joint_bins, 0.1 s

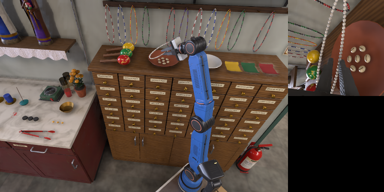R joints 2 5 22 0 94 78, 782 -92 1478, 86 -3 -51, -51 -19 -84, 15. Camera 54 654 2055, 57 -45 -69, -62 -79 0

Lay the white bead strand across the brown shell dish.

130 126 132 134 128 134 0
